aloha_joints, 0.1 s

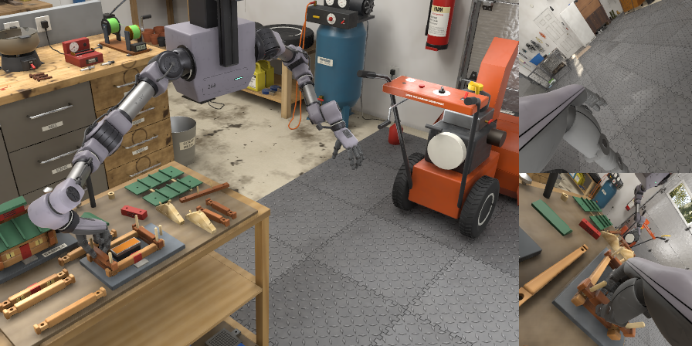R joints 27 61 42 83 -113 -139, 328 -669 812, 17 6 -98, -20 98 3, 12, tips 15 33 124, 22 62 125, 5 60 126, -12 43 56, -28 40 50. L joints -48 57 117 8 -30 50, 303 444 709, 0 0 -100, -100 0 0, 96, tips 15 12 123, 26 -105 124, 5 -106 125, -16 -106 122, -40 -102 103. Torso joints 374. Base. Camera 1561 -1089 1755, -67 56 -49, 65 76 -1
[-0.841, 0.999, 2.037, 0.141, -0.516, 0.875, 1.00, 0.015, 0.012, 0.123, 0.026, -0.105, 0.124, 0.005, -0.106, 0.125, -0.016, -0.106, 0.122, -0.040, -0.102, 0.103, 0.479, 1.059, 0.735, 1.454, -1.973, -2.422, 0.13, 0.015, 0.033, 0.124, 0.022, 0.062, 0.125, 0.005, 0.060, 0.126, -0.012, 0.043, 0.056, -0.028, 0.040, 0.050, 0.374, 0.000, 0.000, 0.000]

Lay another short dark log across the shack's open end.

[-0.844, 1.002, 2.036, 0.138, -0.513, 0.881, 1.00, 0.015, 0.012, 0.123, 0.026, -0.105, 0.124, 0.005, -0.106, 0.125, -0.016, -0.106, 0.122, -0.040, -0.102, 0.103, 0.485, 1.045, 0.713, 1.430, -1.964, -2.442, 0.00, 0.018, 0.053, 0.117, 0.021, 0.050, 0.121, 0.005, 0.049, 0.121, -0.012, 0.043, 0.056, -0.028, 0.040, 0.050, 0.374, 0.000, 0.000, 0.000]
